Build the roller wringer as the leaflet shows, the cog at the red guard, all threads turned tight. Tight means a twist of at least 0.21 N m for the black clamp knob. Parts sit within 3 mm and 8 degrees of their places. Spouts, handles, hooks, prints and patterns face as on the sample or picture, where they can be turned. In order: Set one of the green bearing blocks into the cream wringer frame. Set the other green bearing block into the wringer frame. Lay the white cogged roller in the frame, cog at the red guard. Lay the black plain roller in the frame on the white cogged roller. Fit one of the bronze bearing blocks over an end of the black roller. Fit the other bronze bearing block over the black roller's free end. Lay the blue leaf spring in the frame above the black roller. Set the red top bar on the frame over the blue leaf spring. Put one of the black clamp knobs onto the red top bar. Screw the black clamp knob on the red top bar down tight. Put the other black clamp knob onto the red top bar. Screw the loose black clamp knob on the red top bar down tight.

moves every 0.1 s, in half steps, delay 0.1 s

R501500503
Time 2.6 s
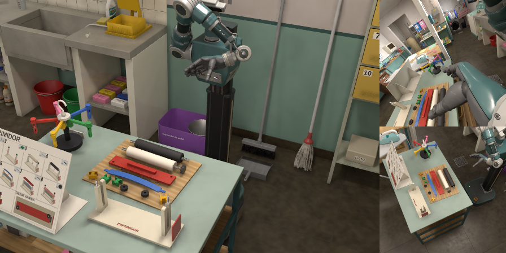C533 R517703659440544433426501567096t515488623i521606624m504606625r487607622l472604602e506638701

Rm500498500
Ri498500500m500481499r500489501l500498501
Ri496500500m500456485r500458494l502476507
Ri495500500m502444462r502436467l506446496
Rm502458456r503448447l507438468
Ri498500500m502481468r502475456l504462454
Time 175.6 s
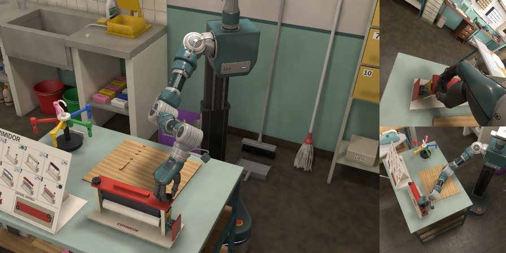C533 R489749519500600497423498436020t514530624i525563624m507567625r490542556l478542551e483724613

R498498506500514500500
R501498504500498500500t511535484i496484494m498479490
hold
hold
hold
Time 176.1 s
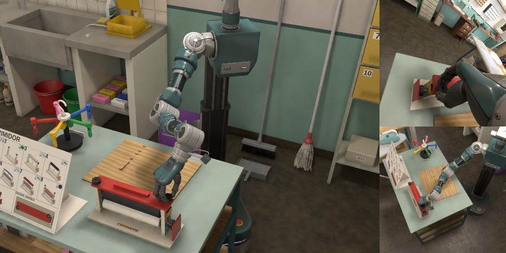C533 R489749519500600497421498438020t516530624i523563625m505566625r490542556l478542551e483724613

hold
R501498504500500500500
hold
hold
R501498504t507534484
R501498503500500500500
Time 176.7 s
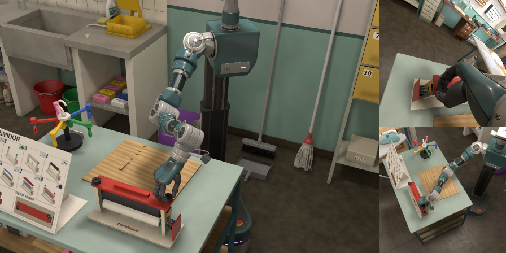C533 R489749519500600497422498438019t517530624i523563625m504566625r490542556l478542551e483724613

hold
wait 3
Rt503518494i499492498m501489496
Rt501500500i500499500m500499500
Rt500499500i500501500m500501500
Rt500499500i500502500m499501500
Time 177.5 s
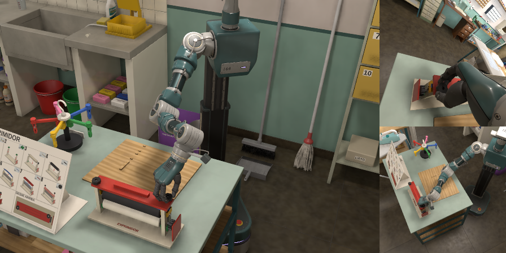C533 R489749519500600497422498437021t516529624i523563625m505567625r490542556l478542551e483724612

Rt501499500i500502500m499502500
Rt501498500i500503500m500502500
Rt500490500i500509500m501509500r500500503l500498503
R503498503t499486500i500514500m502513500r500499504l500499503
Rt499483500i500518500m502517500r500497504l501498506
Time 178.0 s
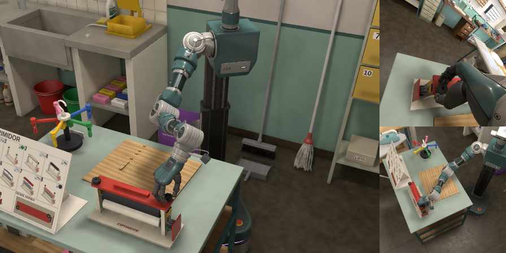C533 R489749519500600497422498438035t516522624i523571625m504574625r490542558l478541552e484724612

Rt499487500r500498505l500499503
Ri501508500m501505500r500500504
Rr500500504l500500502
Rr500500502
Rr500500502
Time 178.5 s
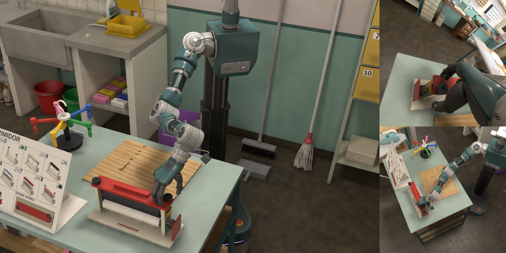C533 R489749519500600497422498438065t515507624i524587625m506587625r490540564l478540557e484724612

R501490504500502500500l500500502
R500474506500504500500r500500501
R504464514493504496500
R511464529482504490500l501500501
R520466547476506483500
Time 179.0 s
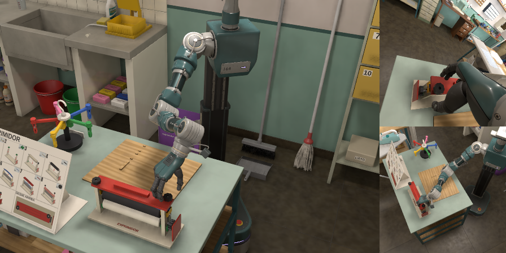C533 R490744520502600494420498440066t515506624i524587625m506587625r490540566l478540559e483723612

R526466560471506480500
R528466567471506480500
R530468572471504480500
R530472572471504480500
R530474572471504480500e485540562
